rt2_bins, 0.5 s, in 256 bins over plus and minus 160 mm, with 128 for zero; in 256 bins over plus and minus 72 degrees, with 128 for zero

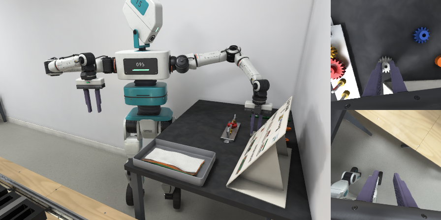R 382 -204 183, 0 -1 -100, 4 -100 1, 40. L 274 649 27, 0 0 -100, 36 93 0, 20. Base. Camera 1315 287 538, -93 -12 -35, -11 99 -3

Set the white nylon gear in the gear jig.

0 128 128 128 128 128 128 176 125 105 181 127 128 125 255 128 128 128
